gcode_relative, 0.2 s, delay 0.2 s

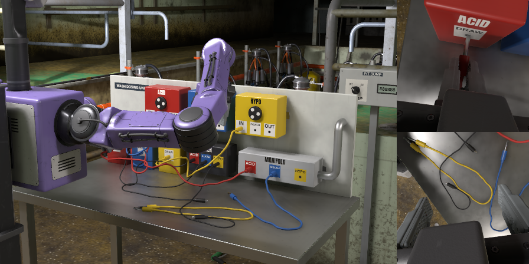R 398 -397 275, 8 20 -98, 94 -35 0, 94. L 617 178 77, 57 -1 -82, -1 -100 0, 13. Base. Camera -1008 -1205 610, 84 50 -22, 51 -86 0

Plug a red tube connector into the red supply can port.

T2 G91 G1 X0.0 Y0.0 Z0.0 A0.0 B0.0 C0.0 S0.0
